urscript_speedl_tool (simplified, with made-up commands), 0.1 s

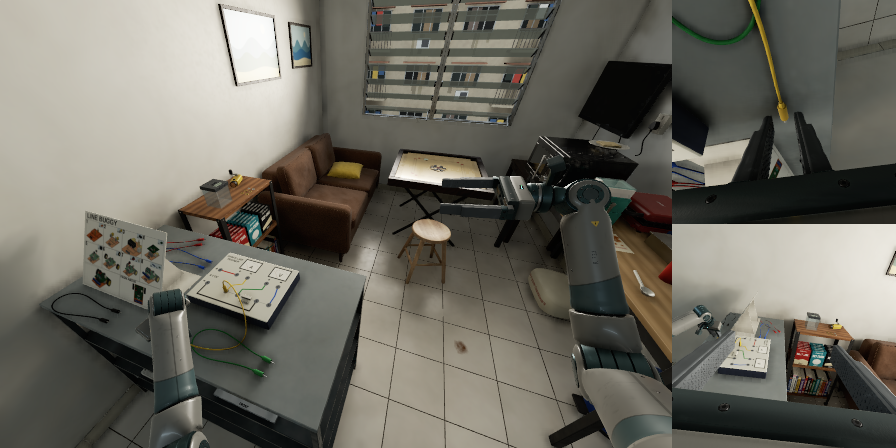R 279 296 536, -92 16 36, 37 -2 93, 128. L -571 734 440, -54 80 25, -42 0 -91, 28. Base. Camera 768, 0 59 81, 100 0 0

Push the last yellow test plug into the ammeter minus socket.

right: speedl(in_tool([0.000, 0.000, 0.000, 0.00, 0.00, 0.00]), a=5)
right: rq_move(0)
left: speedl(in_tool([0.023, 0.003, 0.029, 0.00, 0.00, 0.00]), a=5)
left: rq_move(200)
set_base([0.000, 0.000, 0.00])
